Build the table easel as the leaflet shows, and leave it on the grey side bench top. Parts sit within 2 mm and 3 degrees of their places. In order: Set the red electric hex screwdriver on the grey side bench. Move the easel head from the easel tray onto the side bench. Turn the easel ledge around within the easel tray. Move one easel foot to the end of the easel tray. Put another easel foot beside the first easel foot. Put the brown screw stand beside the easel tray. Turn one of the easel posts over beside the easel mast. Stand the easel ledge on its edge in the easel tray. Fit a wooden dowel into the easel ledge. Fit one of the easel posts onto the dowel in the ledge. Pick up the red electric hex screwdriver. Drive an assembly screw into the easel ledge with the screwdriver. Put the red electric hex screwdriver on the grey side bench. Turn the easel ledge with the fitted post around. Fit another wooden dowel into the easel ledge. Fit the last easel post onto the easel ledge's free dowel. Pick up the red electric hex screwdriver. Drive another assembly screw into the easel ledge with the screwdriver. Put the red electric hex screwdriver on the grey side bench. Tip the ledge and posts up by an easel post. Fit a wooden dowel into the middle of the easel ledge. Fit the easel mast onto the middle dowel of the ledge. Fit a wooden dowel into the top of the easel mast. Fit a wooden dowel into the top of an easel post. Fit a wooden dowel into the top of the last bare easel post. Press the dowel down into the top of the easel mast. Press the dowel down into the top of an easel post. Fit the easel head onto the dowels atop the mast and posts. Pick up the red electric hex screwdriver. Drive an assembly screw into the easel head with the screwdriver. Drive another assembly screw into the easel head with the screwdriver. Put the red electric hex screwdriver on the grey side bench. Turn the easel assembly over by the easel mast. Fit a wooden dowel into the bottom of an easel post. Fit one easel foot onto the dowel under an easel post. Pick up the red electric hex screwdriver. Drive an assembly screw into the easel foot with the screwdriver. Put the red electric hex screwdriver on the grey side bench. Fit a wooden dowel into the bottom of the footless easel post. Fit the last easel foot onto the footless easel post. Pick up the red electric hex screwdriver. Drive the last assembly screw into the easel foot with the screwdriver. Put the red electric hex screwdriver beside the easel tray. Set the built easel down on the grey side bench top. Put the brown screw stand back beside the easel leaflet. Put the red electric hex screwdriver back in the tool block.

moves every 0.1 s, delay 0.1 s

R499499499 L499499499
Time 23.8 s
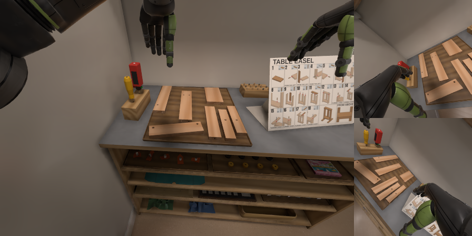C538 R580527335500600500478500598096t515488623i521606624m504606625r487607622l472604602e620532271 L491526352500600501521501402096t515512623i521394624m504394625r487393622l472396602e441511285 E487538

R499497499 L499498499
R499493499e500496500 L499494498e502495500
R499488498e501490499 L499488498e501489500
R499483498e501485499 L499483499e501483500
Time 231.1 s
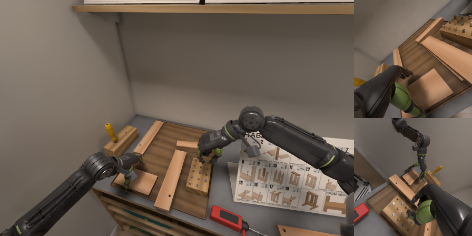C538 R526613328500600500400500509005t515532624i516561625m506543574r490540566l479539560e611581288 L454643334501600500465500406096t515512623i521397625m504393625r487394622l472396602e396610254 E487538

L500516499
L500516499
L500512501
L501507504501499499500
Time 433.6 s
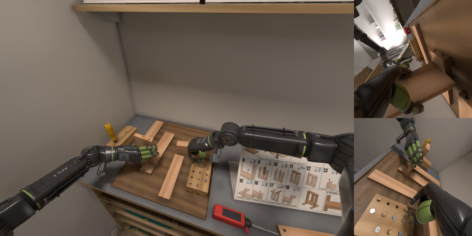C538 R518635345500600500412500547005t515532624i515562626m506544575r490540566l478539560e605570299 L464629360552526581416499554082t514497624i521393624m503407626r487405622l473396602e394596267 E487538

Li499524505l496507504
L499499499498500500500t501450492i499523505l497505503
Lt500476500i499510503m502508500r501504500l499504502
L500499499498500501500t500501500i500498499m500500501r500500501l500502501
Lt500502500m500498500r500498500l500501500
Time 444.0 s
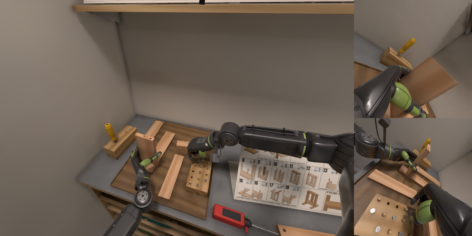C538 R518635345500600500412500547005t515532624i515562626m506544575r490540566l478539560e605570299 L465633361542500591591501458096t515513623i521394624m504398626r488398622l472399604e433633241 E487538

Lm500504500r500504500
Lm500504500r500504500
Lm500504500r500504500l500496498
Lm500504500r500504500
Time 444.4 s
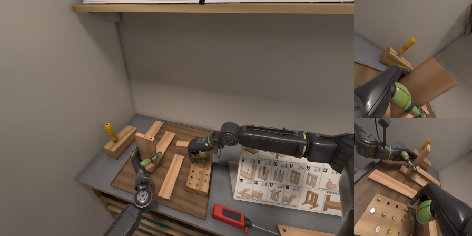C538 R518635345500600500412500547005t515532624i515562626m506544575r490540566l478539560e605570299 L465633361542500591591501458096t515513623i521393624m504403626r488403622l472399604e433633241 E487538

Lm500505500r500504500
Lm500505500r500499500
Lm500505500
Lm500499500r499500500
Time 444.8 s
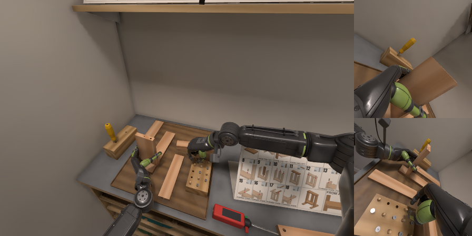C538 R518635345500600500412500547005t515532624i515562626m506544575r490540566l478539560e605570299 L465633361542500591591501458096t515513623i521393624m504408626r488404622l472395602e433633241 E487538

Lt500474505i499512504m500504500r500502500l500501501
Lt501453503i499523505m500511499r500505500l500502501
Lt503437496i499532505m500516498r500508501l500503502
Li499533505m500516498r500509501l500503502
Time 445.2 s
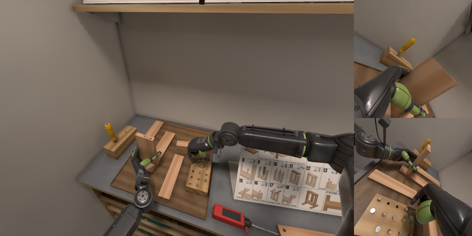C538 R518635345500600500412500547005t515532624i515562626m506544575r490540566l478539560e605570299 L465633361542500591591501458092t515508624i521394624m504409626r488404622l472398604e433633241 E487538

Li499534505l500503502
Lt501445495i500533505m500516497r501509500
Ll500503501
R500500499 Li500535505r501509500l500503502
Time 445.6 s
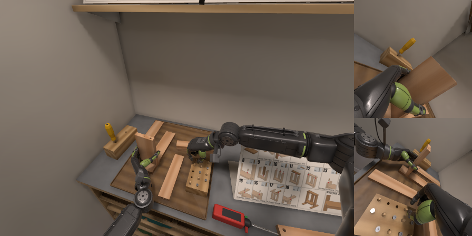C538 R518635345500600500412500547005t515532624i515562626m506544575r490540566l478539560e605570299 L465633361541499591591501459087t516504625i521393624m504410626r487405622l472401605e433633241 E487538

R500506500
R501513500
R501514500 Lm501516498r500510500l500501500
R500512499
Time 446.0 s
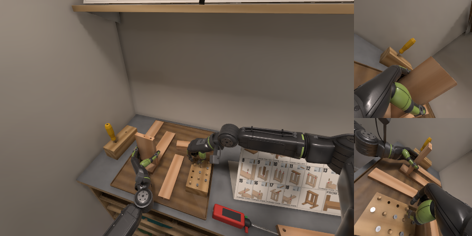C538 R519639346500600500412500547006t515532624i515562626m506544575r490540566l478539560e604572299 L465633361542499591591501458087t516503624i521394624m504410625r488406622l472402605e433633241 E487538

R500509499 Ll499499499
R499505499 Lt500446496l499502502
R499502499
hold
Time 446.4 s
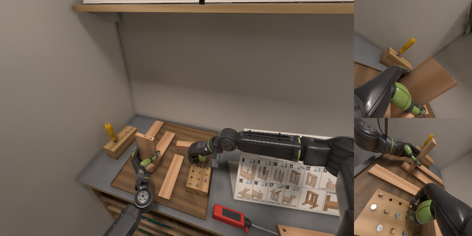C538 R519642346500600500412500547006t515532624i515562626m506544575r490540566l478539560e604573299 L465633361542499591591501458087t516504624i521394624m504410626r487406622l472402605e433633241 E487538

hold
Rt500505500i501495500 Ll501499500
hold
Rt500506500i501493500 Lt500445496m500515498l501501501
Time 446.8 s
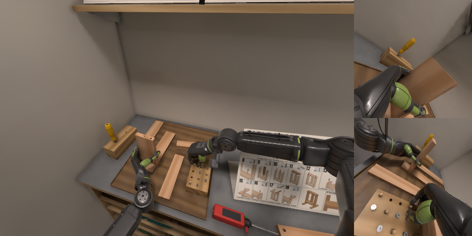C538 R519642346500600500412500547003t515534625i516561626m506544575r490540566l478539560e604573299 L465633361541499591591501459087t516504624i521394624m504411626r487406622l472401605e433633241 E487538

Rt500505500i501492499 Ll500503502
Rt500505500i501491499
Rt500503499i501493498
Rt501507497i502489496m500500498r500500498l501501498
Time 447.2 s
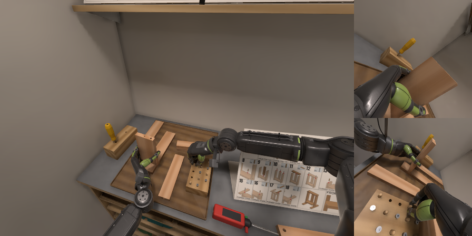C538 R519642346500600500412499547000t515538625i516557627m506544575r490540566l478539560e604573299 L465633361541499591591501459087t516505624i521395624m504411626r487406622l472402606e433633241 E487538

Rt501511495i502486494m500500497r500500497 Lt499445496l500504502
Rt502512495m500500497r500500497l501500497
Rm500500497r500500497l501500497
Ri502489496m500500497r500500497
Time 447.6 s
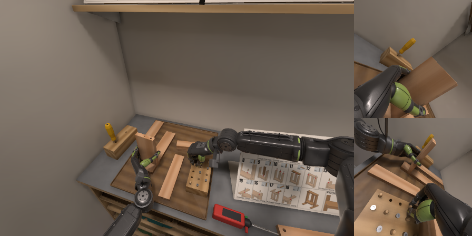C538 R519642346500600500412500547000t515538624i516555626m506544571r490540563l479539557e604573299 L465633361541499591591501459087t515505624i521395624m504411626r487406622l472403606e433633241 E487538

Rm500500497r500500497l500500498 Ll500503501
Rm500500497r500500497l500500498
Rt501509497i501491497
Rt500503499i500496499m500500501r500500501l501500500
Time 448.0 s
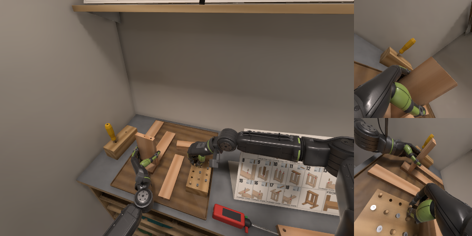C538 R519642346500600500412500547000t515538624i516555626m506544568r490540559l479540554e604573299 L465633361541499591591501459087t515505624i521395624m504411626r487407622l472403606e433633241 E487538

Rt500499500i500501500l500500501
Rt500497500i500503500
Rt500496500i499505500l500500501
hold
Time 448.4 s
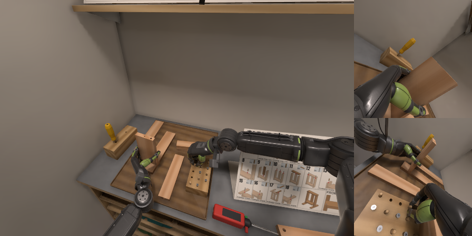C538 R519642346500600500412500547000t515535624i516556625m506544569r490540561l479540555e604573299 L465633361541499591591501459087t515505624i521395624m504411626r487407622l472403606e433633241 E487538

hold
R499499499i499504501
Ri499505501
Rt500501500
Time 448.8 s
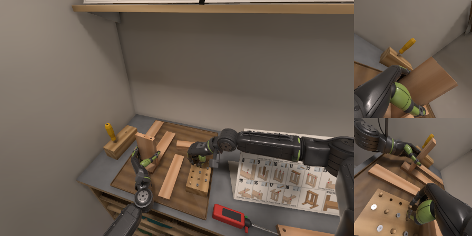C538 R519642346500600500412500547003t515533624i516558625m506544569r490540561l479539555e604573299 L465633361541499591591501459087t515505624i521395624m504411626r487407622l472403606e433633241 E487538

Ri499505501
Lt498445496i500532504m501514498r501509500l499503502
Ri499505501
hold
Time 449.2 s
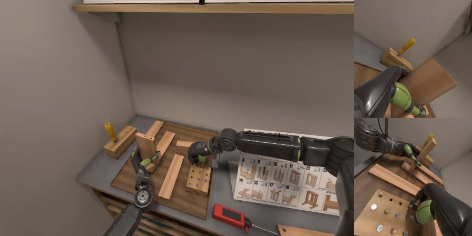C538 R519642346500600500412500547003t515534624i516560625m506544569r490540561l479539555e604573299 L465633361541499591591501459087t515505624i521395624m504411626r487407622l472403606e433633241 E487538

Ri500504500 Ll499501500
R498500498
R498500497m500500501r500500501 Ll499498499
Rt501500500i500499500l500500501 Ll500501501
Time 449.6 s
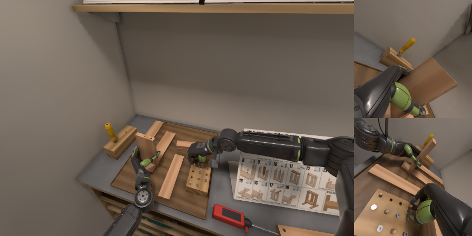C538 R518642346500600500412500547005t514534624i516563625m506544569r490540561l479539555e604573299 L465633361541499591591500459087t515505624i521395624m504411626r488406622l471403606e433633241 E487538

Ri500498500r500500501
Rt501501500m500500504r500500504l500500504 Ll501500500
Rt501503501i500495500 Ll501502501
Ri500495500
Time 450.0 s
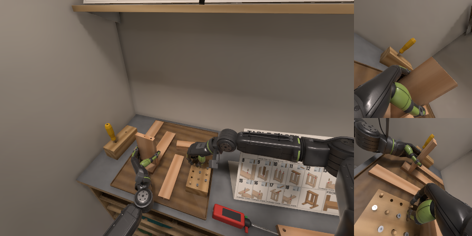C538 R518642345500600500412500547003t514534624i516562626m506544572r491540564l479539558e604573299 L465633361541499591591500459087t515505624i521395624m504411626r488406622l472401605e433633241 E487538

Rt501505500i501494500
Rt501507499i501493499
Rt500506499i501492499
Rt500501499 Lt499446496l500503501
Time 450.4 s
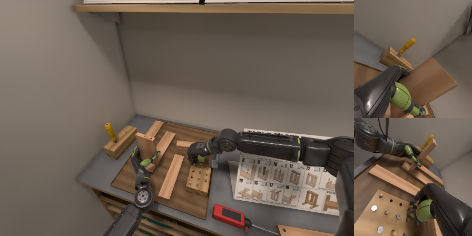C538 R518642345500600500412500547000t515538625i516558627m506544574r491540566l479539559e604573299 L465633361541499591591500459087t515505624i521395625m504411626r488406622l472402606e433633241 E487538

Rt501505498i501492497
Rt501510496i502488495m500500497r500500498l500500498 Ll499501501
Rt501513496i502486495r500500497l501500497
Ri502488496m500500497 Ll500502501
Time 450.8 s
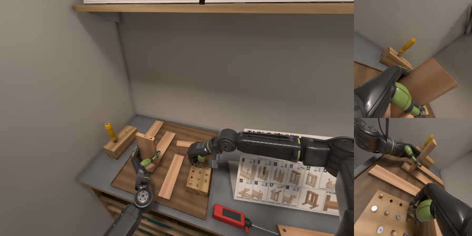C538 R518642345500600500412500547000t515538624i516556626m506544572r491540564l478539558e604573299 L465633361541499591591500459087t515505624i521395625m504411626r488406622l471402606e433633241 E487538

Rt502512496m500500497r500500497l501501498 Ll500501500
Rm500500497r500500497l500500498
Rm500500497l500500498 Lt500446496l500499500
Rm500500497r500500497l500500498 Ll500502501
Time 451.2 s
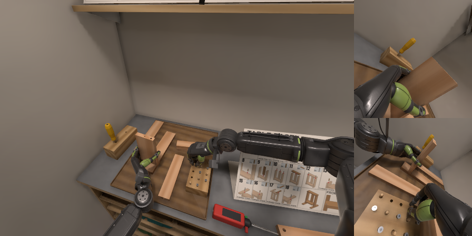C538 R518642345500600500412500547000t515539624i516556626m506544568r491540561l479540555e604573299 L465633361541499591591500459087t515505624i521395625m504411626r488406622l471402606e433633241 E487538

hold
Rm500500497r499501498l500501498 Ll501500500
Ll501502501
hold
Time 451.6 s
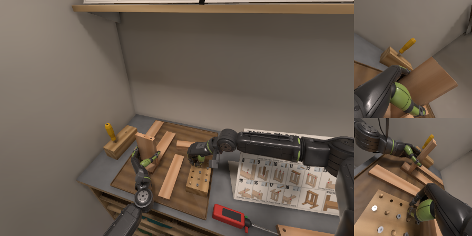C538 R518642345500600500412500547000t515539624i516556626m506544565r490540558l479541553e604573299 L465633361541499591591500459087t515505624i521395624m504411626r488406622l472402606e433633241 E487538

Rm500501498r500501499l500501498 Ll500501500
hold
hold
R500491499t500511496r500501499 Ll500502501
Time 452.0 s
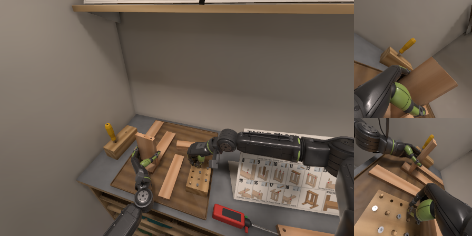C538 R518642345500600500412500547000t516540624i516555626m506545563r490541557l478542551e604573299 L465633361541499591591500459087t515505624i521395625m504411626r488406622l472402605e433633241 E487538

R499482499
R497477501i501492497r500501499
R493477500r500501499
R484477502
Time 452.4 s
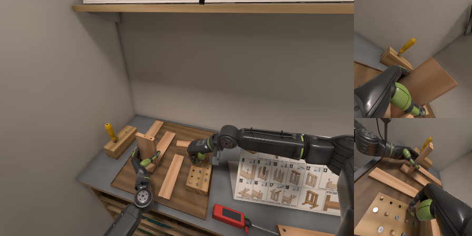C538 R518635345500600500412500547000t516543623i517552625m506545563r490542556l478542551e604570299 L465633361541499591591500459087t515505624i521395625m504411626r488406622l472403606e433633241 E487538

R485485502i502491496
hold
hold
Rt501506498i501492497m500500499r499501500 L500499499500500500500
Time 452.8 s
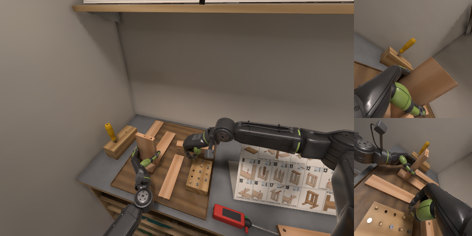C538 R514631346500600500412500547000t515543623i517553625m506545563r490543556l478542551e602570301 L465633361541499591591500459087t515505624i521395625m504411626r488407622l472403606e433633241 E487538

Rt499500500i500498500m500499500r499500500
Rt499496501i499503501m500498505r500498504l501499504
Rt500498500i500501500m500498512r500497510l501497509
Rt500502499i500497499m500499508r500498507l501498506
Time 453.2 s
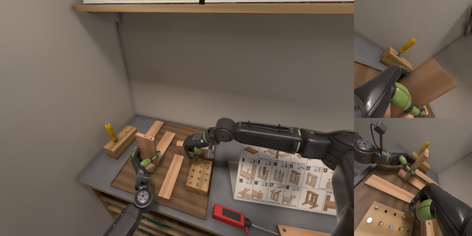C538 R514631346500600500412500547000t515540624i517554626m506543566r490541558l479541553e602570301 L465633361541499591591500459087t515505624i521395625m504411626r488406622l472403606e433633241 E487538

R500500499t501505498i501495498m500501503r500500503l500500502 Lt501447497i500531505r500510501l499502501
R505505499t500501500i500498499m500501500r500500501l500500501
R510510499t500495501i499505500m500500502r500500502
R511511499t500492501i499508500l500500502
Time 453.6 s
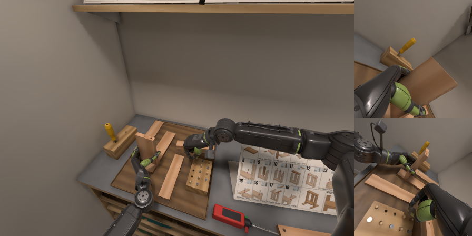C538 R515633346500600500411500547000t515540623i517553625m506544572r490540564l479539558e603570300 L465633361541499591591500459086t515505624i522397625m504411626r487407622l471403606e433633241 E487538

R509509499t500493501i499507501m500500502
R505506499
R503503498t500498500
R501501498
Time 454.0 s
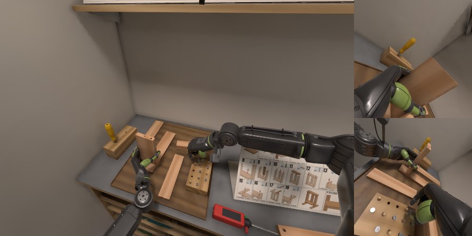C538 R519636346500600500412500547004t515533624i516561626m506544574r490540566l478539560e605571299 L465633361541499591591500459086t515505624i522397625m504411626r487407622l471403606e433633241 E487538

hold
hold
hold
Li499528504r501509500
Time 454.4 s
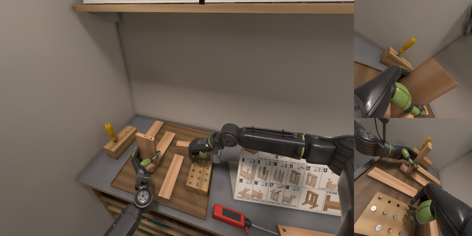C538 R519637346500600500412500547005t515532624i515561626m506544574r490540566l478539560e605571299 L465633361541499591591500459086t515505624i522397625m504411626r487407622l471403606e433633241 E487538

hold
hold
hold
hold
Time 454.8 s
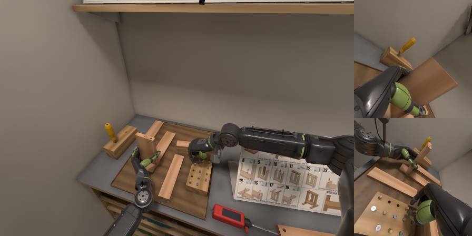C538 R519637346500600500412500547005t515532624i515561626m506544574r490540566l478539560e605571299 L465633361541499591591500459087t515505624i521395625m504411626r488407622l471403606e433633241 E487538

R500503499
R500508500
R500510499
R499509499
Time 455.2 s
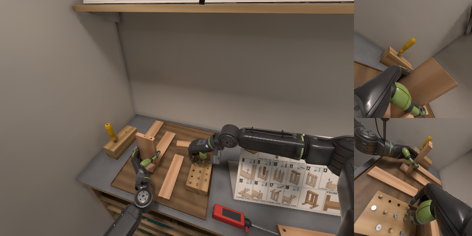C538 R519639346500600500412500547005t515532624i515561626m506544574r490540566l478539560e604572299 L465633361541499591591500459087t515505624i521395625m504411626r488407622l471403606e433633241 E487538

R499506499
R499503499
hold
hold
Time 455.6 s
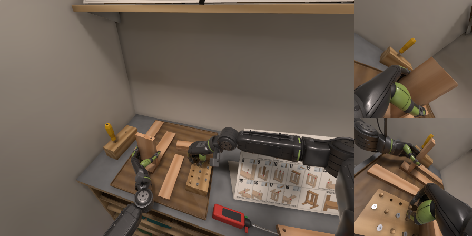C538 R519642346500600500412500547005t515532624i515561626m506544574r490540566l478539560e604573299 L465633361541499591591500459087t515505624i521395625m504411626r488407622l471403606e433633241 E487538

Rt500505500i501494500
hold
Rt500505500i501493500
Ri500495500
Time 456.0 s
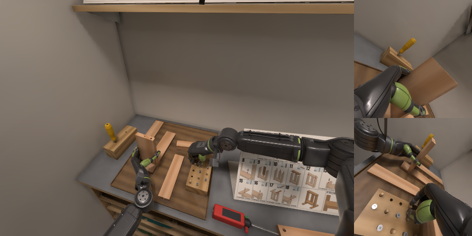C538 R519642346500600500412500547000t515536624i516557626m506544574r490540566l478539560e604573299 L465633361541499591591500459087t515505624i521395625m504411626r488407622l471403606e433633241 E487538

Rt501504498i501493497m500500499
Rt501510496i502488495m500500497r500500497l501500498
Rt502515495i503486494
Rt501514495m500500497r500500497l501500497
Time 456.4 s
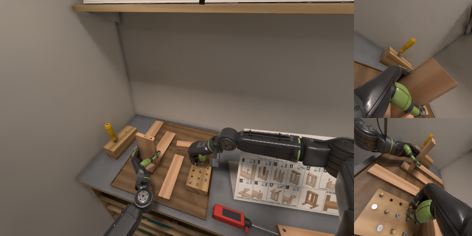C538 R519642346500600500412500547000t515536624i516554626m506544572r490540564l479539558e604573299 L465633361541499591591500459087t515505624i521395625m504411626r488407622l471403606e433633241 E487538

Ri502486494m500500497r500500497
Rm500500497l501500498
Rt502513496m500500497r500500497l500500498
Rt502510497i502489496
